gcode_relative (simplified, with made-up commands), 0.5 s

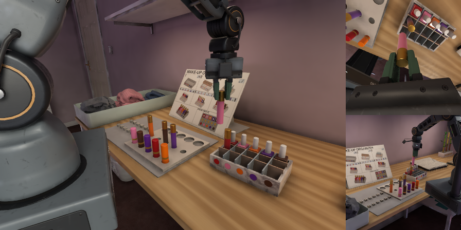R 515 69 237, 0 0 -100, 88 -48 0, 20. Base. Camera 196 -352 358, 34 88 -33, 93 -38 -5

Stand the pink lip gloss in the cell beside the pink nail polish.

G91 G1 X38.3 Y-36.9 Z-3.8 A-0.1 B0.3 C6.1 S0.0
